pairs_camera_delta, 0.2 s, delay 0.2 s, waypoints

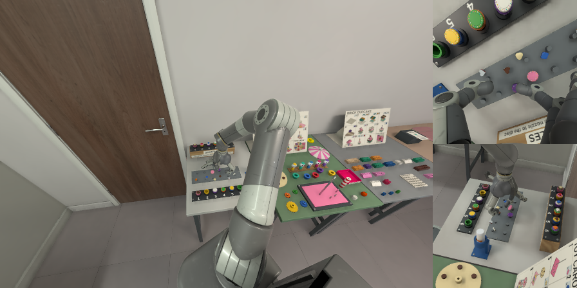R 36 180 969, 0 76 65, -92 -25 30, 40, tips 0 -33 158, 30 124 157, 0 31 160, -30 121 161. Camera 826, 0 -75 -66

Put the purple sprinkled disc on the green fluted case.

position x=-20 y=-16 z=+37 rotation rx=+0.5 ry=-0.5 rz=-0.5 thumb thumb_x=+0 thumb_y=+0 thumb_z=+0 index index_x=+0 index_y=+0 index_z=+0 middle middle_x=+0 middle_y=+0 middle_z=+0 ring ring_x=+0 ring_y=+4 ring_z=-4
